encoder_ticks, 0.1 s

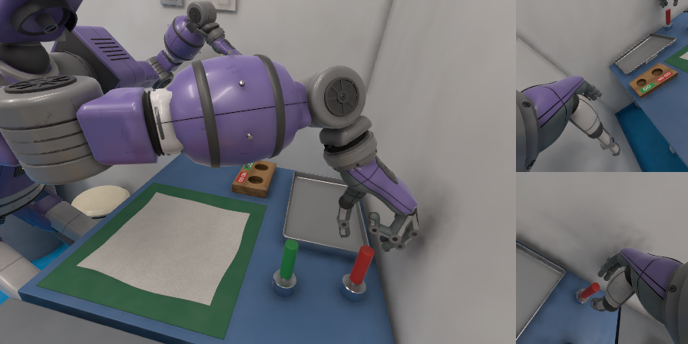R joints 133 6 -85 36 -110 67 -147, 773 -60 134, -1 0 -100, 100 0 -1, 46, tips 15 17 124, 24 78 125, 6 78 125, -10 40 66. L joints -4 76 86 118 91 -98 15, 376 444 223, 0 0 -100, -100 0 0, 96, tips 15 12 123, 21 -106 124, 4 -106 125, -13 -107 122. Torso joints 244. Base. Camera 661 -401 397, -17 86 -48, 97 24 9
3566,2112,1084,2456,793,2809,375,46,15,17,124,24,78,125,6,78,125,-10,40,66,2003,2914,3026,3395,3083,935,2215,96,15,12,123,21,-106,124,4,-106,125,-13,-107,122,244,0,0,2048

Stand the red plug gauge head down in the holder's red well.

3564,2092,1087,2410,797,2795,350,47,15,16,124,24,78,125,6,78,125,-10,40,66,2003,2914,3026,3395,3084,936,2215,96,15,12,123,21,-106,124,4,-106,125,-13,-107,122,244,0,0,2048
